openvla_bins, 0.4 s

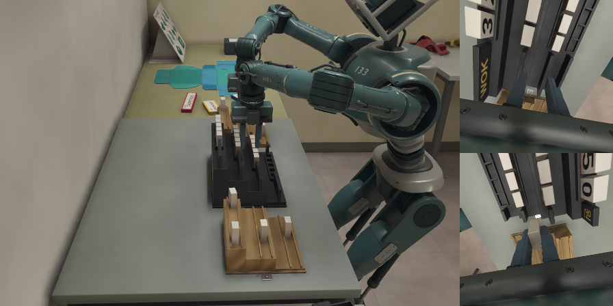R 47 -136 1591, -2 89 45, -100 0 -6, 15. L 57 -27 1383, -2 89 46, 100 -2 9, 30. Base. Camera 758, 2 -89 -45

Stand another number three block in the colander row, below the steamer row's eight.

164 166 84 127 128 128 0 111 159 67 128 116 121 69 128 128 128
